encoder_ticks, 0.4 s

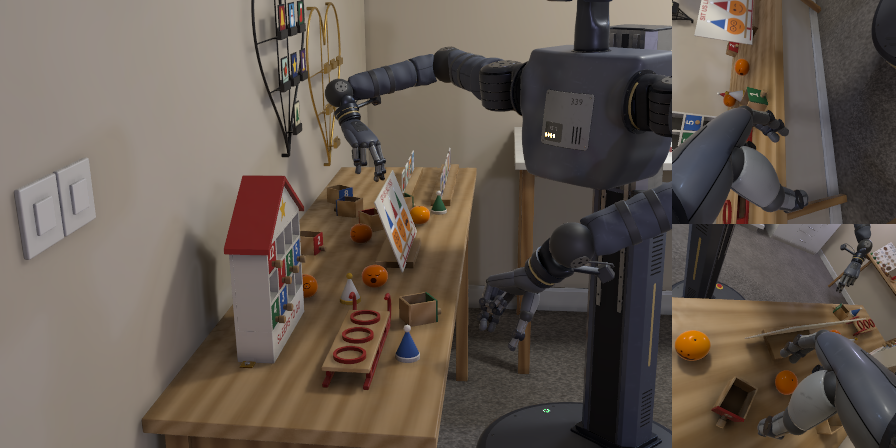R joints 82 114 -92 98 129 -89 -105, 233 -533 155, 0 1 -100, 9 100 1, 82, tips 15 -2 125, 24 95 126, 6 96 126, -10 41 66, -21 39 59. L joints 81 57 -107 98 123 -36 -100, 517 196 36, 40 -12 -91, 29 96 0, 72, tips 15 -3 124, 24 -90 126, 6 -90 126, -10 -40 66, -21 -39 59. Torso joints 643. Base. Camera 1548 1163 667, -55 -78 -29, -81 59 -4
2976,3351,1006,3165,3511,1031,855,82,15,-2,125,24,95,126,6,96,126,-10,41,66,-21,39,59,2972,2701,827,3159,3447,1640,908,72,15,-3,124,24,-90,126,6,-90,126,-10,-40,66,-21,-39,59,643,0,0,2048

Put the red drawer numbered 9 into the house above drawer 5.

2991,3336,851,3136,3497,1135,757,82,15,-1,125,24,95,126,6,96,126,-10,41,66,-21,39,58,2970,2701,827,3158,3448,1640,906,72,15,-3,124,24,-90,125,6,-91,126,-10,-40,66,-22,-39,60,644,0,0,2048
